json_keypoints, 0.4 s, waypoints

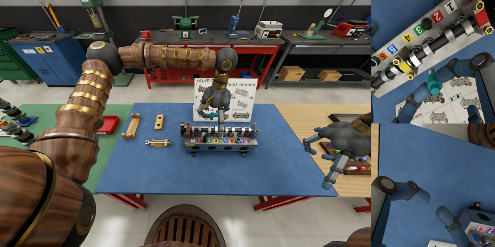R 457 -498 198, 0 0 -100, 34 94 0, 20, tips 0 -20 163, 146 0 157, 0 20 163, -146 0 157. L 590 -44 221, 0 1 -100, -35 94 1, 18, tips 0 19 162, 116 0 177, 0 -18 162, -116 0 177. Base. Head 10 48. Camera 113 11 684, 65 12 -75, 18 -98 0
{"right": {"points": [457.2, -498.2, 317.5, 450.1, -517.2, 197.5, 463.9, -479.2, 197.5], "thumb": [0.0, -19.9, 163.2], "index": [146.0, 0.0, 157.4], "middle": [0.4, 20.0, 162.9], "ring": [-146.1, 0.0, 157.4]}, "left": {"points": [589.1, -44.8, 340.9, 583.0, -26.1, 221.0, 596.3, -61.2, 220.8], "thumb": [0.0, 18.8, 161.8], "index": [115.9, 0.0, 176.6], "middle": [-0.5, -18.4, 161.9], "ring": [-115.7, -0.1, 177.1]}, "base": [0.0, 0.0, 0.000], "head": [0.176, 0.841]}

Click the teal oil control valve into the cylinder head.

{"right": {"points": [457.2, -498.4, 317.5, 450.1, -517.5, 197.4, 464.1, -479.1, 197.5], "index": [145.5, 0.0, 157.5], "middle": [0.3, 20.2, 162.9], "ring": [-145.9, 0.0, 157.6]}, "left": {"points": [544.4, -188.8, 303.9, 541.2, -177.7, 183.9, 548.7, -199.3, 183.9], "thumb": [0.0, 4.9, 151.5], "index": [115.6, 0.0, 176.8], "middle": [-0.3, 3.0, 144.5], "ring": [-116.3, -0.1, 176.4]}}
